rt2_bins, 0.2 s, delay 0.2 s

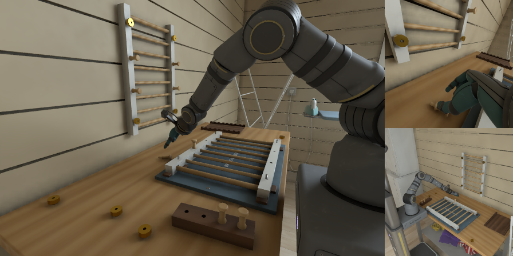R 628 -107 65, 54 20 -82, 33 -94 -1, 15, tips 13 20 104, 13 59 105, 5 36 62. Base. Camera 216 474 309, 45 -86 -24, -89 -46 0

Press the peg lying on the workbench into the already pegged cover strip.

0 128 128 127 129 128 127 207 128 128 128 128 128 128 128 128 128 128 128 128
